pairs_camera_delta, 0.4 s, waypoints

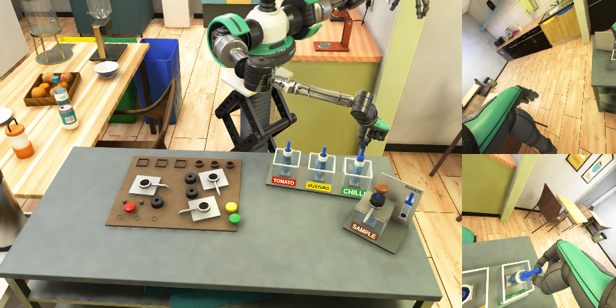R 449 -35 1267, -1 78 62, 81 -37 46, 2, tips 15 33 124, 16 55 125, 7 45 62, -10 42 56, -22 41 51. L 682 -555 1477, 1 77 64, -65 -48 59, 96, tips 15 12 123, 21 -106 124, 4 -106 125, -13 -107 122, -28 -104 102. Base. Camera 985, -1 -77 -64

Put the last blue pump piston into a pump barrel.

R: position x=-2 y=+2 z=+1 rotation rx=+1.3 ry=+0.4 rz=-0.5 grip=-2 thumb thumb_x=+1 thumb_y=+11 thumb_z=-3 index index_x=+2 index_y=-11 index_z=-4 middle middle_x=+0 middle_y=+0 middle_z=+0 ring ring_x=+0 ring_y=-1 ring_z=+0 little little_x=+1 little_y=-1 little_z=+1 | L: position x=+0 y=+0 z=+0 rotation rx=+0.0 ry=+0.0 rz=-0.1 | base forward=+0 left=-1 turn_left=+0.0
